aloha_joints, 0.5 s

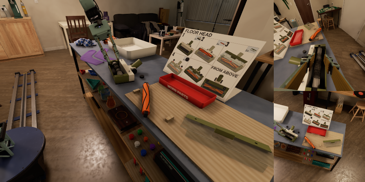R joints -2 54 103 -69 54 -7, 805 -228 107, 0 -76 -65, -92 25 -29, 43. Torso joints 143. Base. Camera 486 -966 391, 47 68 -56, 83 -56 1
[-0.036, 0.935, 1.800, -1.211, 0.945, -0.122, 0.24, 0.143, 0.000, 0.000, 0.000]

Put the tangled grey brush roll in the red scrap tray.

[-0.031, 1.010, 1.759, -1.251, 0.932, -0.077, 0.24, 0.143, 0.000, 0.000, 0.000]
